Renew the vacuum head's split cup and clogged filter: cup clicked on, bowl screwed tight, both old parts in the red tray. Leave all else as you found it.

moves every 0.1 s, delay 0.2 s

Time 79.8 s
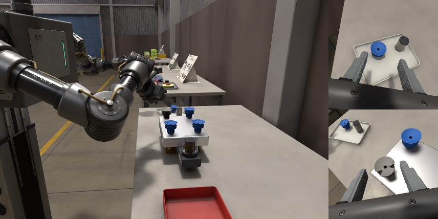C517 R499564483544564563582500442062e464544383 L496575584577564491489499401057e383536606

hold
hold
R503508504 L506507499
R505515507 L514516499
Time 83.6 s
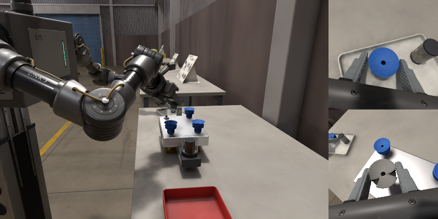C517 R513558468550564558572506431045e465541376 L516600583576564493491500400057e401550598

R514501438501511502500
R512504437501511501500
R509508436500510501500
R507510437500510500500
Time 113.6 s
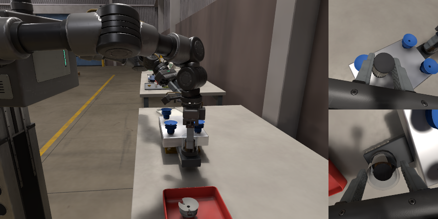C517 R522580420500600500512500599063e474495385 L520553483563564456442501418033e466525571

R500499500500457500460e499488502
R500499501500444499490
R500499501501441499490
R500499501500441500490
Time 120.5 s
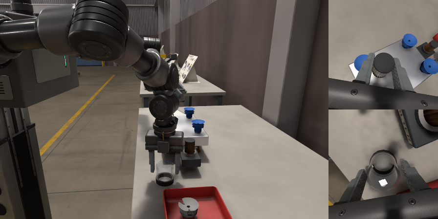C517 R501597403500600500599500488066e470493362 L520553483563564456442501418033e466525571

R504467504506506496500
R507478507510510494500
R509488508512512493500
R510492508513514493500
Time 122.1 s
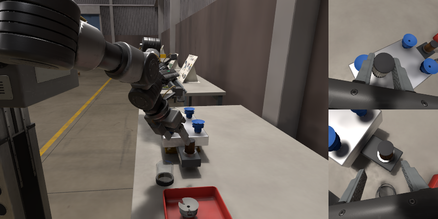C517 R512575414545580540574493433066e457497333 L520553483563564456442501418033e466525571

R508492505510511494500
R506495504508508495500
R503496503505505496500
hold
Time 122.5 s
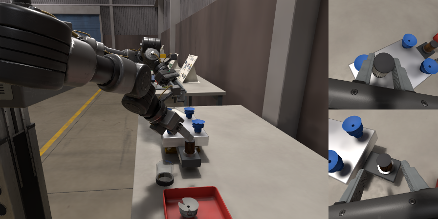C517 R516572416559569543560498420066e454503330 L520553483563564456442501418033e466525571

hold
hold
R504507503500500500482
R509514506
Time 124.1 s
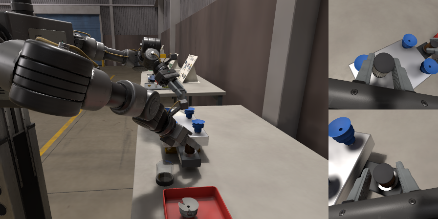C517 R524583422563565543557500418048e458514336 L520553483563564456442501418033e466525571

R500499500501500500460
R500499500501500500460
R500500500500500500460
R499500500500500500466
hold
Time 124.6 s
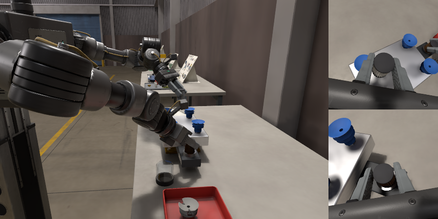C517 R524582422563564544557500418034e458514336 L520553483563564456442501418033e466525571

hold
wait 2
R500497500 L502499494499500499500
R500492500 L507498484498499498500
R500484499 L514497470496498496500
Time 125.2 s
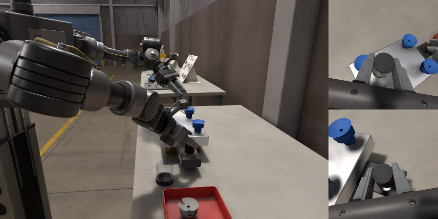C517 R524582422563564544557500418033e458514336 L520553483563564456442501418033e466525571

R500476498 L520495457494497493500
R501477487500503500500 L524495448493496491500
R504486468500508500500 L525495444492495491500
R506498450500512500500 L524496443492493491500
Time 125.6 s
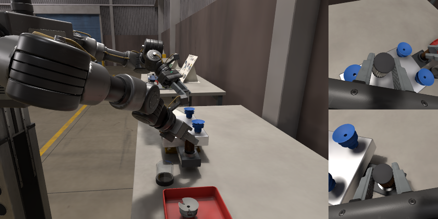C517 R524577422563564544557500418033e458510335 L525552473567559455444500417033e470528563

R507506439500514500500e478499474 L522497441493490492500
R507510437499515500500 L516500440494487493500
R508511436499515500500 L509503441494484495500
R507511437500515500500 L497509446496481498500
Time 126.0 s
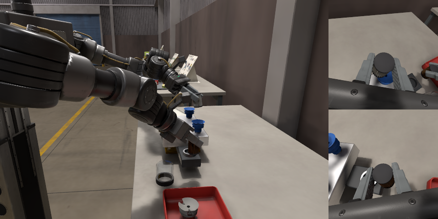C517 R526575406568564535545501411033e452508327 L535551452576547456451497413033e474538545

R507510436500515500500 L484513454498479502500
R506510438500515500500e481502484 L470518463500479506500
R506510441499514500500 L459521471502480509500
R505508450499512500500 L450522479504482511500
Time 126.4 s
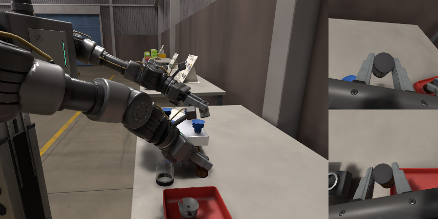C517 R529579381574564521527500404033e443510318 L535554431586543473473493404033e477541520

R504507461499510500500 L443523484505484512500
R502504475500507500500 L448527488506486512500
L461534492505489511500
R500500497 L480536496503492508500
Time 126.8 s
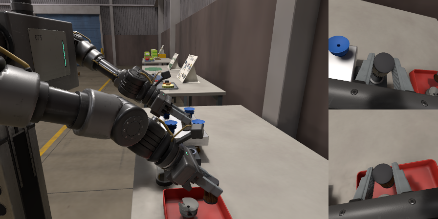C517 R531582362576565508511500401033e438510314 L518562421583555495497495400033e468553497

L497533499
L506521501
L505511502
hold
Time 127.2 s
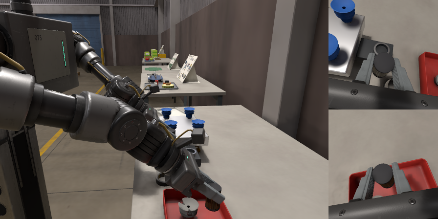C517 R532583358576565506508500400033e437511313 L508574419577564507509500400033e461558489

hold
hold
R500508500 L511499500
R500517499 L523498501
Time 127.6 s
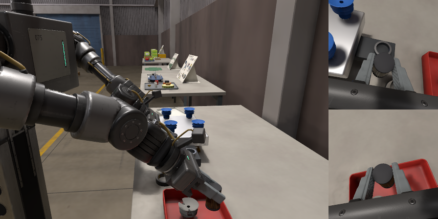C517 R532583358576565506508500400033e437511313 L510577419577564506508500400033e461558490

R500525499 L532497502
R500526498 L533498502
R500522499 L526500502
R500516500 L517503502
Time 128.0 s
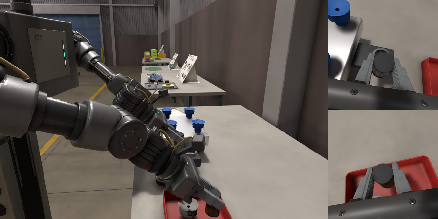C517 R532588358576565506508500400033e437514314 L516577419577564507509500400033e464555490

R500511500 L508506501500501500500
R499509500 L503509501
R500505500 L500510501
L499510501
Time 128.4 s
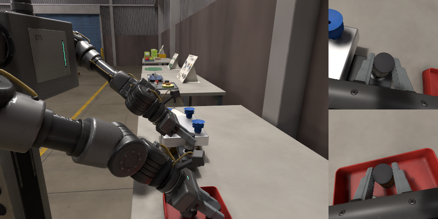C517 R532596358576565506508500400033e438518316 L524578420577564506508500400033e466552491

L500510500
L500510500
hold
L500502500
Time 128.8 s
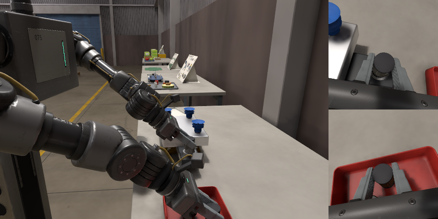C517 R532596358576564506508500400033e438519316 L524582420577564506508500400033e466552491

hold
hold
R499502500500500500533 L500502500500500501515
L500502500500500501513
hold
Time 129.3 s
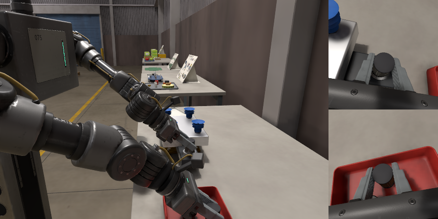C517 R532596358576564506508500400033e438519316 L524583420577564506508500400033e466552491

R501500500
hold
hold
R497494500e500493498 L498493500
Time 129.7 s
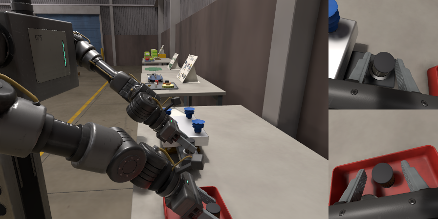C517 R532597358576564506508500400066e438519316 L524584420576565506508500400046e466553491

R492485500 L496484500
R487472501499499501500 L493470500500500499500
R484463505498496503500 L492458500
R485466511496493505500 L498451502499502496500
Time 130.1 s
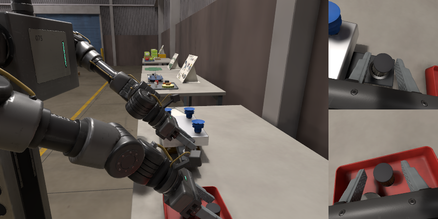C517 R530594358576564506508500400066e437517315 L524580420576565506508500400046e466553491

R485481519494488508500 L511451506498506491500
R486494525493485511500 L523455512498509485500
R487500528492484512500 L531462516497512483500
R488501527491484512500 L531469523498514484500
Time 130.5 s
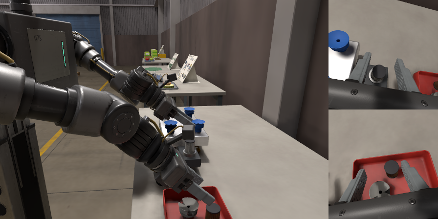C517 R524583362571570510519495402066e435509312 L524562421581558501503498400046e467551491

R486502527491484512500 L530472531499516486500
R485502527491483512500 L526477541501516490500
R485502526492484512500e523482521 L521483550502515495500e505488572
R486501525492484512500e524482523 L515491556504513500500e491509563
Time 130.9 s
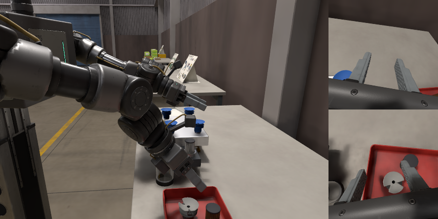C517 R519584372556581515541489409066e442503317 L536550430590540484484498401046e477540510

R486501525492484512500 L509497560504509504500e483524549
R485501525491484512500 L503501562504506507500e481527533
R486501525491484512500 L499504562504503509500
R485501524492484512500 L495506563504500510500e494500523
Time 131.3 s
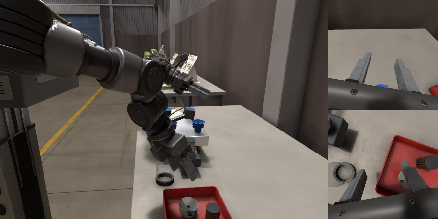C517 R513584382539591516561487422066e450497325 L541546452586542472469502405046e476540535

R486500524492484512500 L492508564504498511500e501476534
R485500524492484512500 L490507563503496512500e504455548
R486500524491484512500 L487508560503495513500e502444553
R485500524492484511500 L487507552502495512500e497449547
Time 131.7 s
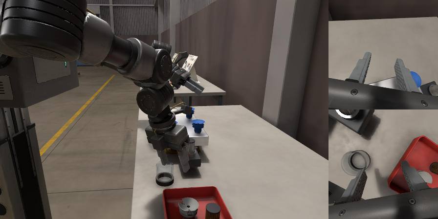C517 R508585391522597512578490438066e459492337 L538548476580554474467502406046e472542546

R487500522492485510500 L490506539501496509500e494462533
R488500518493487509500 L494503523501497506500e496477520
R491500513495490507500 L497502510e499488508
R495500508497494505500
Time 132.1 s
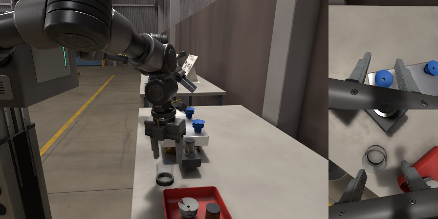C517 R502585400506600504590496456066e466489351 L534551494574564479473500404046e471524564

hold
hold
hold
hold
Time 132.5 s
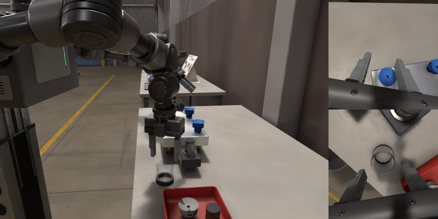C517 R501585403500600500593500463066e469488358 L533551496573566480473500404046e470522566

R499508501
R499517501
R499525500
R500526500
R500522500
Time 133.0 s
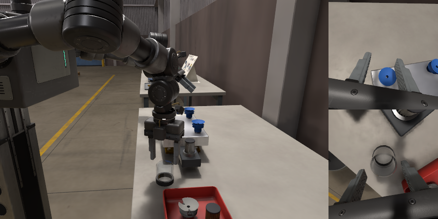C517 R500589403500600500593500463066e469490359 L533551496573566480473500404046e471521566

R500517500
R500509500
hold
R500500500
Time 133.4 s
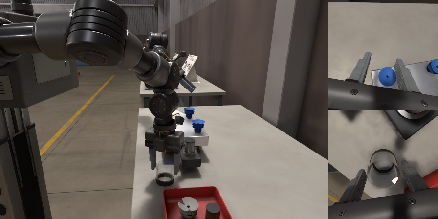C517 R500597403500600500593500463066e470496360 L533551496573566480473500404046e471521566

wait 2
R500500500500500500460
R500500500500500500460
R500500500500500500460
R500499500500500500460
R500499500500500500490
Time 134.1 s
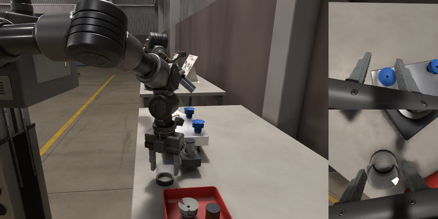C517 R500597403500600500593500463064e470497360 L533551496573566480473500404046e471521566

R500499500500500500490
R499500500500500500490
hold
R500494500
R500483500
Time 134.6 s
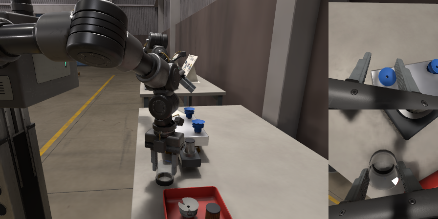C517 R500597403500600500593500463053e470497360 L533551496573566480473500404046e471521566

R500470500
R499461500
R501452500500499500500
R501445501500497500500
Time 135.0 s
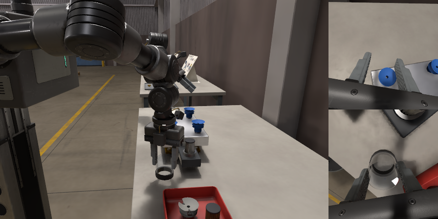C517 R500590403500600500593500463053e470493359 L533551496573566480473500404046e471521566

R503450502500492500500
R505467504500486501500
R507483506500481501500
R509492507500479500500
